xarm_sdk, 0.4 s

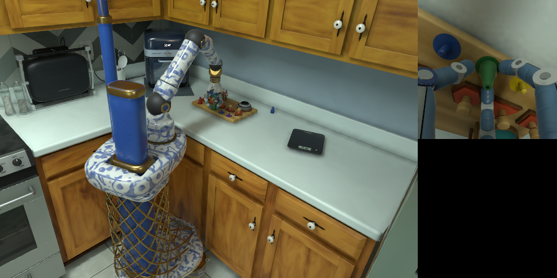R 539 -85 54, 1 -2 -100, 37 93 -1, 34, tips 0 -26 146, 22 12 147, -21 12 146. Base. Camera -1049 -700 795, 81 32 -50, 40 -92 4
arm.set_servo_cartesian([539.3, -85.2, 54.4, -179.3, 0.8, 158.4])
arm.set_gripper_position(204)
arm.move_thumb(0.0, -26.3, 146.3)
arm.move_index(22.0, 12.3, 146.6)
arm.move_middle(-20.6, 11.8, 146.1)
base.move(0.0, 0.0, 0.0)

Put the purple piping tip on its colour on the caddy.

arm.set_servo_cartesian([538.6, -84.7, 63.2, -179.3, 0.8, 158.4])
arm.set_gripper_position(210)
arm.move_thumb(0.0, -25.9, 146.4)
arm.move_index(21.5, 12.6, 146.7)
arm.move_middle(-22.6, 12.8, 146.8)
